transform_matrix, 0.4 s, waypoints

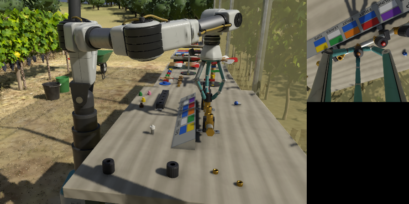R 566 -230 102, 0 0 -100, 91 42 0, 25, tips 0 -17 199, 18 11 199, -16 10 199. Base. Camera 328 -1156 387, 2 95 -31, 100 -2 0
matrix: -0.422 0.906 0.000 0.566 0.906 0.422 0.001 -0.230 0.001 0.000 -1.000 0.102; gripper: 0.025; thumb: 0.000 -0.017 0.199; index: 0.018 0.011 0.199; middle: -0.016 0.010 0.199
base: 0.000 0.000 0.000

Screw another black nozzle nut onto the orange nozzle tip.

matrix: 0.133 0.991 -0.001 0.566 0.991 -0.133 0.003 -0.228 0.003 -0.001 -1.000 0.101; gripper: 0.010; thumb: 0.000 0.004 0.192; index: -0.015 -0.007 0.184; middle: 0.014 -0.007 0.186
